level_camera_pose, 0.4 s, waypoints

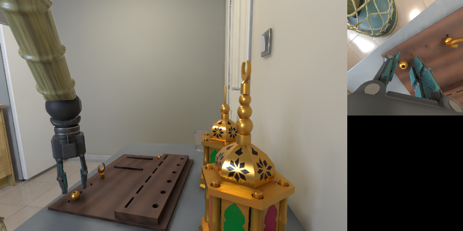R -307 276 508, 0 100 0, 88 0 47, 37. Base. Camera 334, 0 16 99, 100 3 0
R423569377500600500588500547037 B500500500

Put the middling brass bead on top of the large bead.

R423575377
